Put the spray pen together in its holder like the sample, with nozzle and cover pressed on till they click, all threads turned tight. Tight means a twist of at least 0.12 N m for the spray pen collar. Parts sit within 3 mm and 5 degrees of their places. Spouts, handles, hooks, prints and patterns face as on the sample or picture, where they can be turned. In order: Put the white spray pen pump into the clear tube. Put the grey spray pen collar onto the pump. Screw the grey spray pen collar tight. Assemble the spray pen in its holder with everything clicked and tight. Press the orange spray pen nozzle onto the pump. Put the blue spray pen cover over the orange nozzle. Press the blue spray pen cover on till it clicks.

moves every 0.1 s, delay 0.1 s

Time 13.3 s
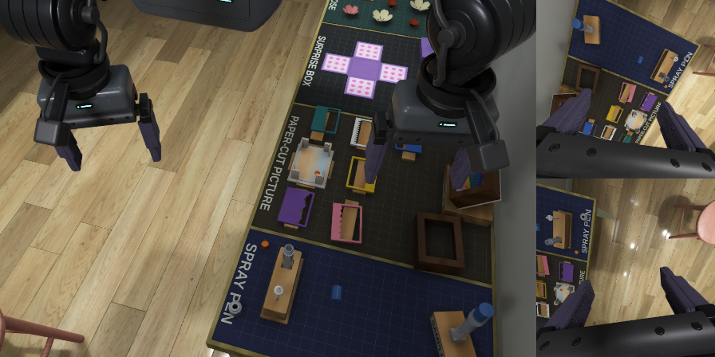C554 R450615348502600498401502486094e399530408 L544609336499600498400499507094e581531403

hold
B495500500
B483500500
B467500500
B455500499
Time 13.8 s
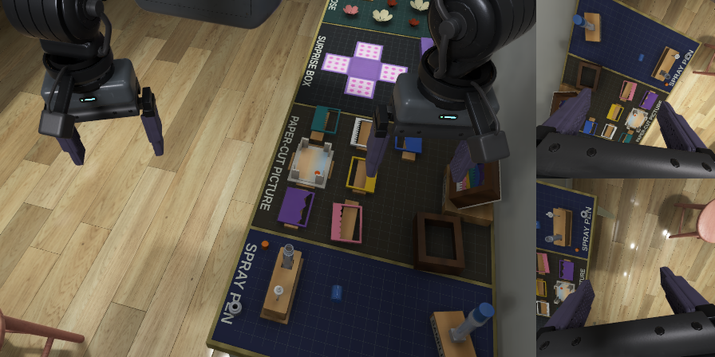C554 R451615352502600498401502486094e400530411 L545609340499600498400499507094e581531405

B449500499
B452500500
B462500500
B476500500
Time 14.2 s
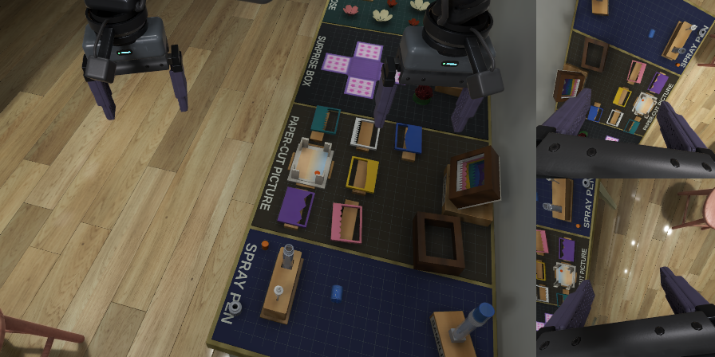C554 R457615374502600499401502486094e406530431 L551609361499600498400499507094e587531425

hold
hold
hold
hold
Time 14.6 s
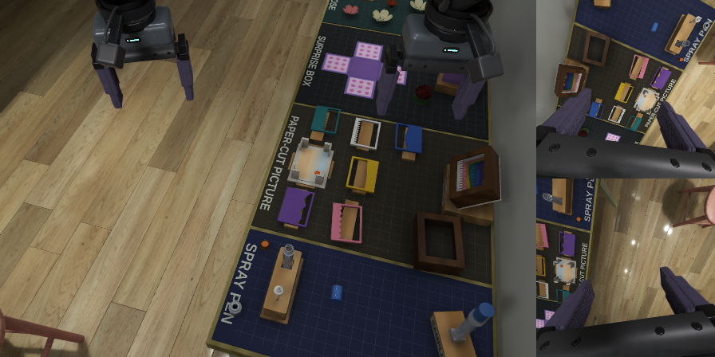C554 R458615376502600498401502486094e407530437 L552609364499600498400499507094e589531432

hold
hold
L493506494497501501460
L485514487493501502460
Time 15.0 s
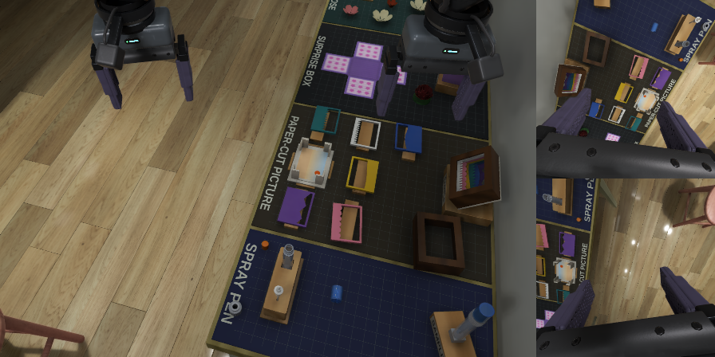C554 R458615376502600498401502486094e407530436 L552609364499600497400499507094e589531431

L477522480489502502460
L471528475486503502460
L468530472484503503463
L468530472484502504500
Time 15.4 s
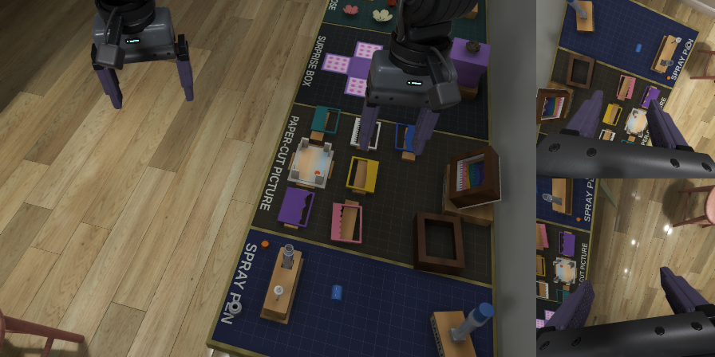C554 R458615377502600498401502486094e407530436 L541620354496598480401498511056e590535426

L468529472484502503500
L467529472483503503500
L467529472483503503500
L468529472484503503500
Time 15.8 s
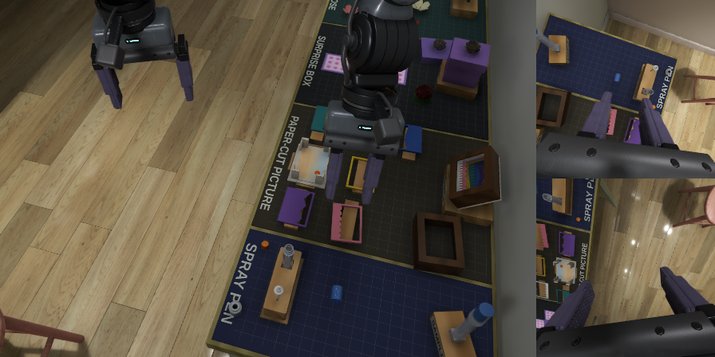C554 R458615377502600498401502486094e407530436 L529631343491591460401497515040e587539417

L467528472484503503500
L467529472483503502500e481523468
L468529473483502502500e482531467
L469527474484502502500e478528470
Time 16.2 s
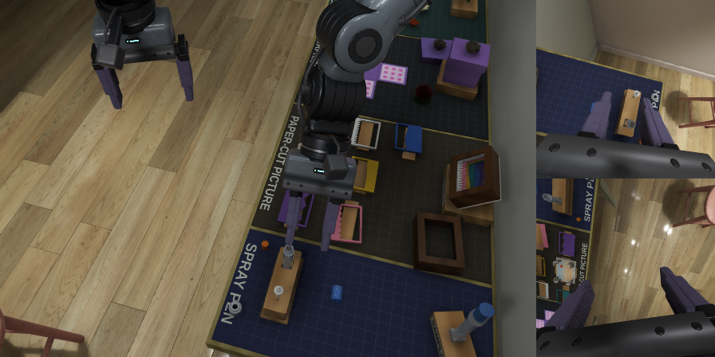C554 R458615377502600498401502486094e407530437 L513646329486577438402498520040e578546403

L474521479487502501500e479520477
L482515485490501501500e484515484
L491508492e491508492
L497503497498501500500e497502498
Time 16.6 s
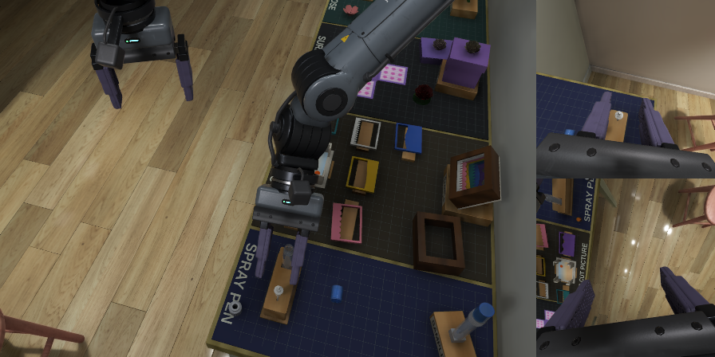C554 R458615377502600498401502486094e407530437 L503654321483565426402500522040e569556392

L500500499
hold
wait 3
L500500499
hold
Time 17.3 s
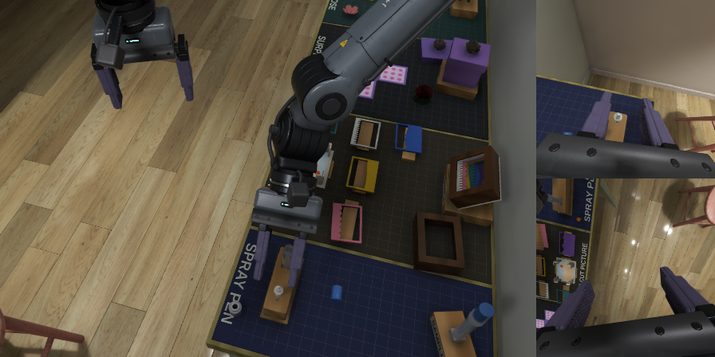C554 R458615377502600498401502486094e407530437 L503654321483564425403500522040e568557392

hold
hold
L501505500500500500482
L502510500
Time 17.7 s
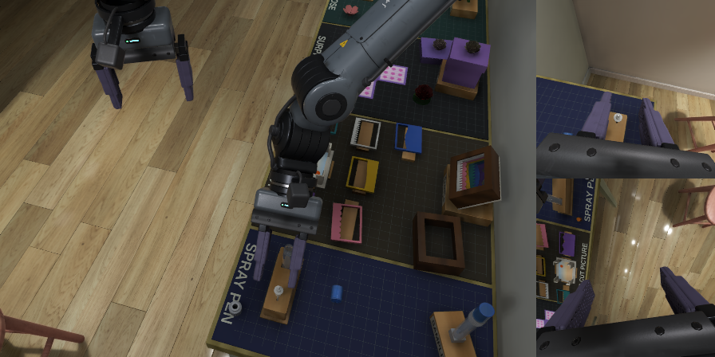C554 R458615377502600498401502486094e407530437 L503654321483564425403500522040e568557392

L503515500
L503517500
L502514500
L500509500
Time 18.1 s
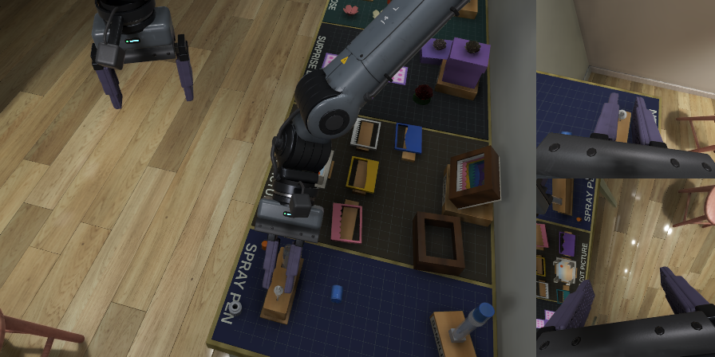C554 R458615377502600498401502486094e407530437 L504661321483564425403500522022e568560390

L500504500
hold
hold
L500500500500500500478
hold
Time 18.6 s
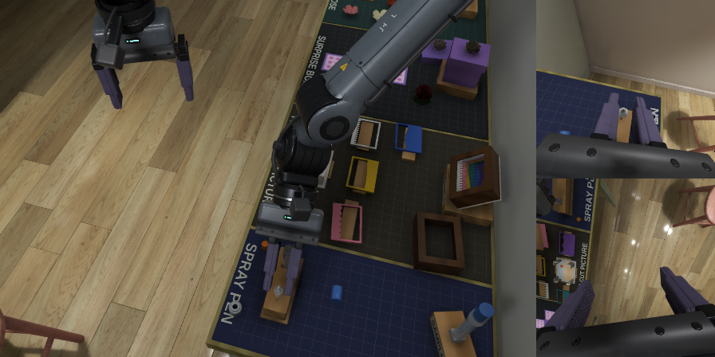C554 R458615377502600498401502486094e407530437 L504663321483564425403500522022e567561389

hold
hold
hold
hold
hold
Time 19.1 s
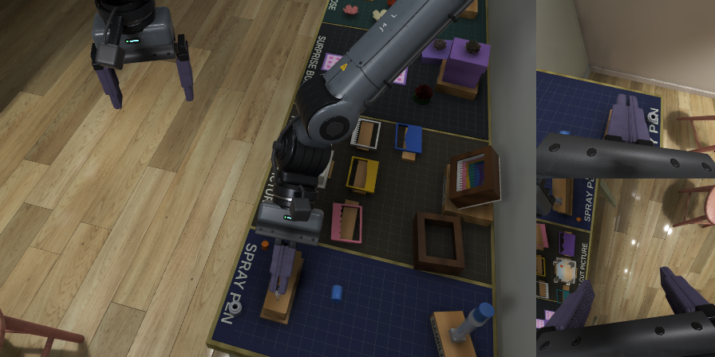C554 R458615377502600498401502486094e407530437 L504663321483564425403500522002e567561389

hold
L500495500
L500489500
L500478499
L500467500
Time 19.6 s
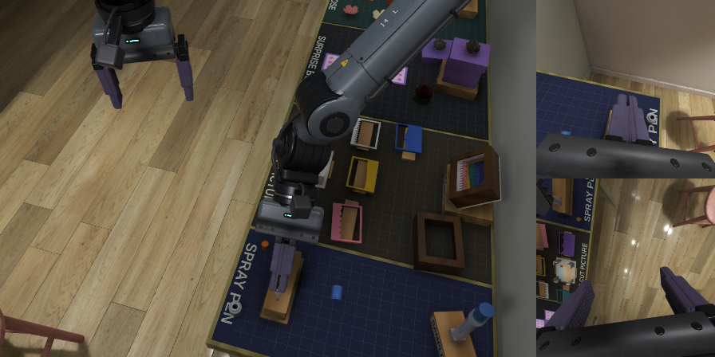C554 R458615377502600498401502486094e407530437 L504660321483564425403500522002e568560390

L500459500
L500457501
L502463508
L505474516
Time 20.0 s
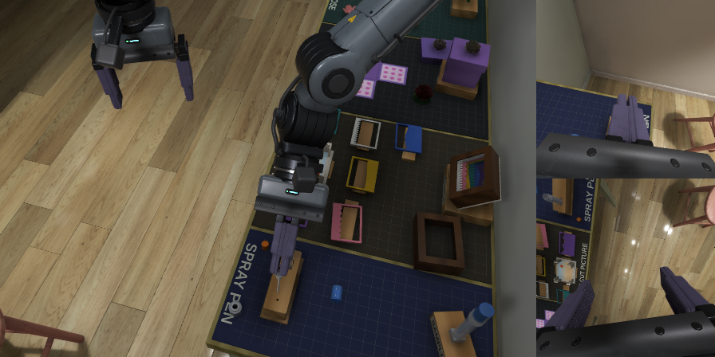C554 R458615377502600498401502486094e407530437 L504646321483564425403500523002e571551396

L507488527
L509498533e516499511
L508501529
L505501520
